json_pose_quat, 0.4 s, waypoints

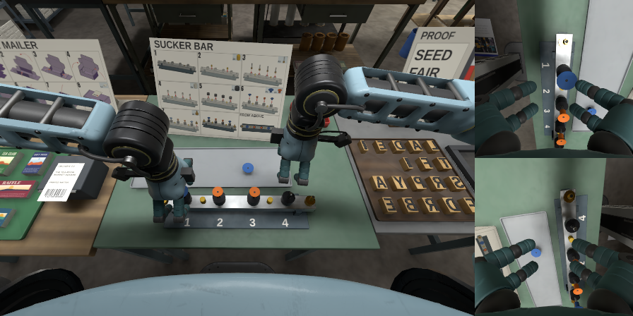R 356 -120 159, -1 -2 -100, -99 13 1, 46, tips 19 -31 115, 19 31 115, -19 31 115, -19 -31 115. L 289 127 140, 1 0 -100, 100 0 1, 50, tips 19 36 118, 19 -30 114, -19 -30 114, -19 31 114. Base. Head 0 57. Camera 124 -1 561, 54 0 -84, 0 -100 0
{"right": {"position": [0.356, -0.120, 0.159], "rotation": [0.008, 0.661, -0.751, 0.003], "gripper": 0.046, "thumb": [0.019, -0.031, 0.115], "index": [0.019, 0.031, 0.115], "middle": [-0.019, 0.031, 0.115], "ring": [-0.019, -0.031, 0.115]}, "left": {"position": [0.289, 0.127, 0.140], "rotation": [0.003, 0.708, 0.706, 0.003], "gripper": 0.050, "thumb": [0.019, 0.036, 0.118], "index": [0.019, -0.030, 0.114], "middle": [-0.019, -0.030, 0.114], "ring": [-0.019, 0.031, 0.114]}, "base": [0.000, 0.000, 0.000], "head": [-0.002, 1.000]}

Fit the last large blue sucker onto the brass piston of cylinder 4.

{"right": {"position": [0.416, -0.031, 0.084], "rotation": [0.007, 0.656, -0.754, 0.003], "gripper": 0.047, "thumb": [0.019, -0.032, 0.115]}, "left": {"position": [0.311, 0.173, 0.229], "rotation": [0.001, 0.708, 0.706, 0.000], "gripper": 0.044, "thumb": [0.019, 0.030, 0.114], "index": [0.019, -0.032, 0.115]}, "head": [-0.004, 1.000]}
